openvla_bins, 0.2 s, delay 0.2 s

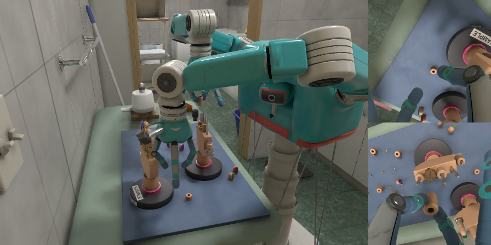R 49 -76 802, 2 91 41, -75 29 -60, 12, tips 0 -12 123, 83 0 119, 0 13 123, -80 0 120. L -23 101 643, 1 91 41, -100 3 -5, 30, tips 0 22 123, 96 0 108, 0 -21 123, -96 0 108. Base. Camera 526, -1 -91 -41

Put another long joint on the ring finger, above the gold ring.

128 128 128 128 128 128 1 128 128 128 128 128 128 128 128 128 129 128 129 128 128 128 128 128 128 61 128 128 128 128 128 128 128 128 128 128 128 128 128 128 128
